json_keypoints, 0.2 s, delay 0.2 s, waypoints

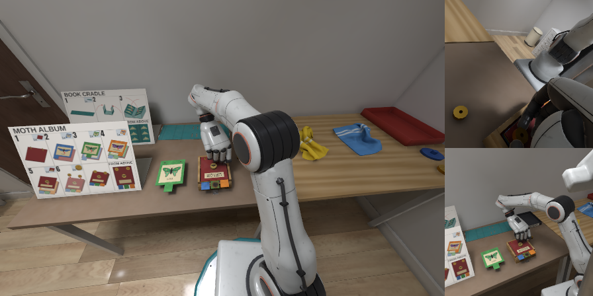R 495 197 56, 1 1 -100, -84 -54 -1, 7, tips 25 46 154, 25 87 155, 9 62 99, -14 57 88, -30 57 80. Base. Camera 24 162 594, 71 4 -70, 6 -100 0
{"arm": {"points": [494.4, 195.7, 175.6, 506.9, 204.2, 55.8, 483.8, 189.4, 55.5], "thumb": [24.9, 45.8, 153.7], "index": [25.1, 87.1, 155.4], "middle": [9.3, 61.9, 99.4], "ring": [-13.6, 57.3, 88.4], "little": [-29.7, 56.5, 79.5]}, "base": [0.0, 0.0, 0.000]}

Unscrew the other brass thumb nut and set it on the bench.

{"arm": {"points": [491.9, 194.6, 177.6, 494.5, 204.7, 57.7, 492.4, 184.8, 57.6], "thumb": [25.7, 55.6, 150.8], "index": [26.0, 79.3, 152.0], "middle": [9.3, 61.9, 93.7], "ring": [-14.6, 58.3, 83.0], "little": [-29.6, 57.9, 75.5]}, "base": [-0.2, -0.2, 0.000]}
